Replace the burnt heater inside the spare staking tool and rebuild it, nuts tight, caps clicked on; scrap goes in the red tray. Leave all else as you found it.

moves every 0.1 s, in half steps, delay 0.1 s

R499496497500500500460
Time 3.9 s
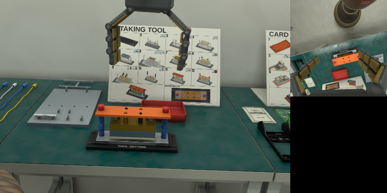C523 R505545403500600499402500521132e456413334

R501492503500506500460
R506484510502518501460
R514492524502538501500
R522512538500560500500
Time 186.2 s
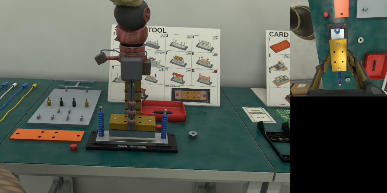C523 R496589429503600501499499600055e464440367

R497492498
R498496499
R500498500
R499498497
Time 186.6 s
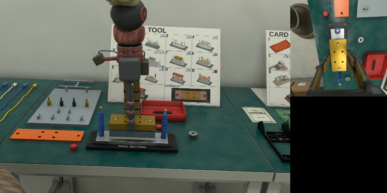C523 R496590429505600501499499600055e464439367

R499496497
hold
hold
R499500497501500498514
hold
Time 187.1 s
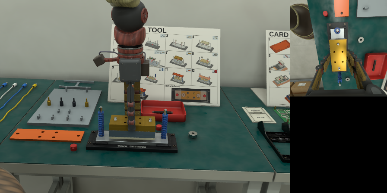C523 R496590429504600501499499600055e464440367

hold
hold
hold
hold
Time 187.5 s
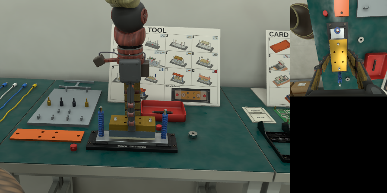C523 R496591429505600502499499600065e464440367

hold
hold
R498490499498500503500
R498476499498500508500
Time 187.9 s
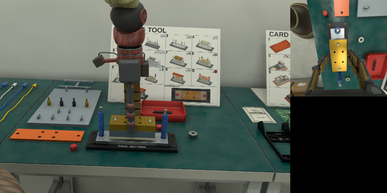C523 R496590429505600501499499600069e464440367

R498464499499500509500
R499462497
R499470497
R499484497499500502500
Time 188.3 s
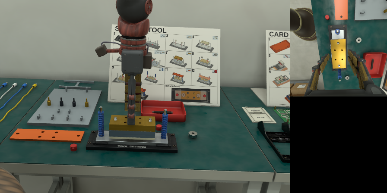C523 R496584429501600501499499600069e464437365

hold
hold
hold
R497478505500498500461
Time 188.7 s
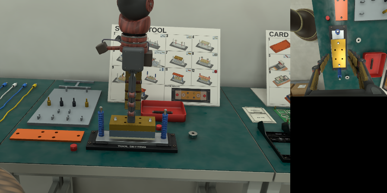C523 R496583429500600500499500600069e464437365

R492458514500494500500
R482444538501486498500
R471446557500478500500
R465462572500472500500
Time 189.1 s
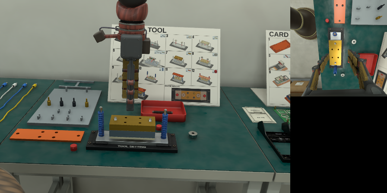C523 R494575434500600501491499600068e462434364

R466486575500470500500
R468520567500474500500
R475548555502480501500
R483574534502486501500
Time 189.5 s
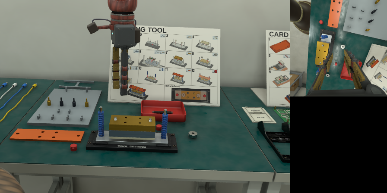C523 R487575450500600500472501596038e459438372

R489584519502490501500
R493574508
R499552502
R501528498
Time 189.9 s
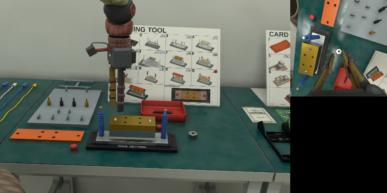C523 R485592455500600499466501594030e460449381

R500516496
hold
hold
R501498498
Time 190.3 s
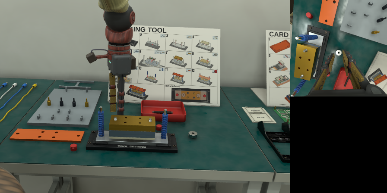C523 R485595454500600500466500594030e460452383

hold
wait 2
R502496497
hold
R502496497
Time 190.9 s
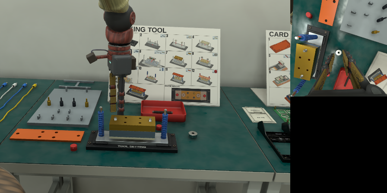C523 R485595454500600500466500594030e460452383

hold
hold
R499496497
R499506497
R497522498
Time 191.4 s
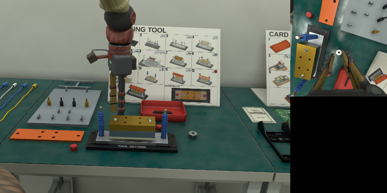C523 R485595454500600500466500594030e460452383

R497534498
R498536499
R499526497
R499510497
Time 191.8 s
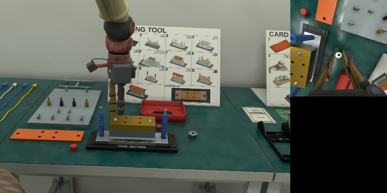C523 R484603454500600500466500594030e461456385

hold
hold
hold
R501498498500498500485
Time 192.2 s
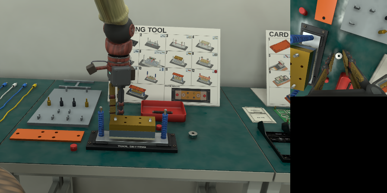C523 R484603454500600500466500594030e461457386

hold
hold
hold
hold
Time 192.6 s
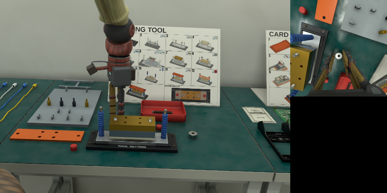C523 R484604454500600500465500594029e461457386

hold
hold
hold
R499494497
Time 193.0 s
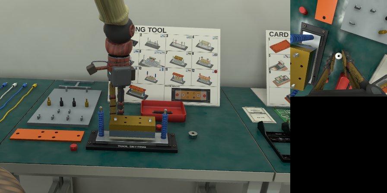C523 R484604454500600500465500594023e461457386

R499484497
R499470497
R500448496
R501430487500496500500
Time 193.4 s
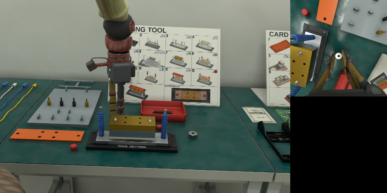C523 R484600454500600500465500594023e461455385

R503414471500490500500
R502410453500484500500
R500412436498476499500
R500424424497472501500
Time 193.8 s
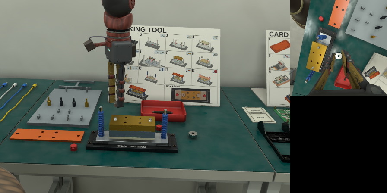C523 R485582447500600501457499590023e459443375

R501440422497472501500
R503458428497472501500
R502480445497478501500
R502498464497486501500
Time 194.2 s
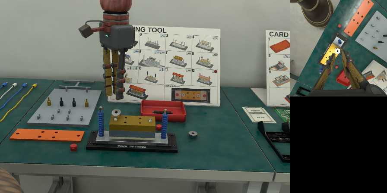C523 R485571432500600501439499579024e456430361

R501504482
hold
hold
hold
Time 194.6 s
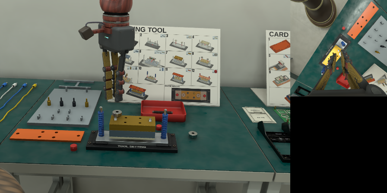C523 R485572429500600500436500577015e456429359

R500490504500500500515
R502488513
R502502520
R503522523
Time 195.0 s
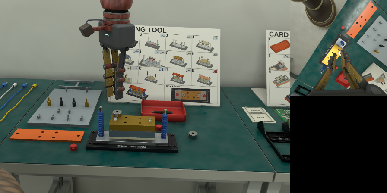C523 R485571431500600500436500577015e456429359

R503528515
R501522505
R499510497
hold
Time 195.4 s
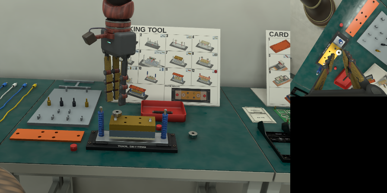C523 R486576434500600500436500577030e458433364

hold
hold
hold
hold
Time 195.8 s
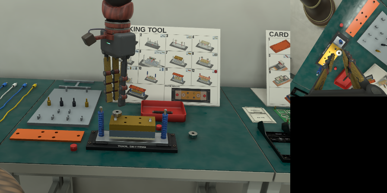C523 R485576434500600500436500577030e458433364

R500516500
R500534500
R498542499
R499532502
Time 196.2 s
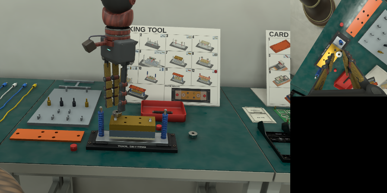C523 R485582434500600500436500577030e458436366

R499516497
R501502498
hold
hold
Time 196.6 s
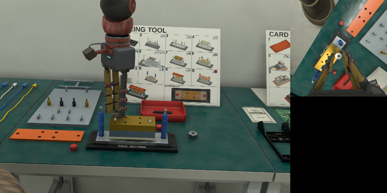C523 R485585434500600500436500577030e459438368

R499496497501500498485
hold
hold
hold
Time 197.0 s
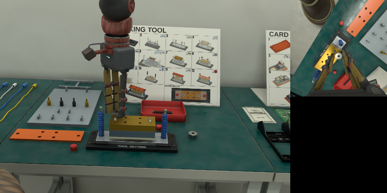C523 R485585434500600500436500577028e459438368

hold
hold
hold
hold
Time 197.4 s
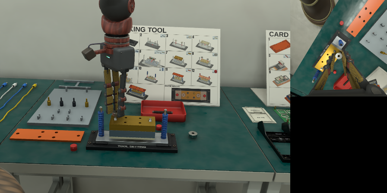C523 R485585434500600500436500577023e459438368

R501496498
R501486498
R501472498
R499454497
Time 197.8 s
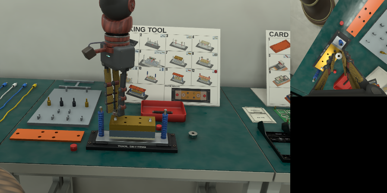C523 R486584434500600500436500577023e459438368

R499444495
R499446490
R498460480
R498478476
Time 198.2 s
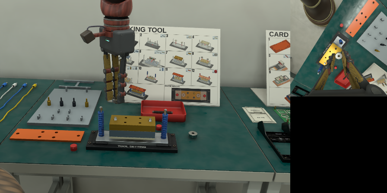C523 R485574433501600501436500577023e457432363

R497492473
R499498481
R500498493
hold
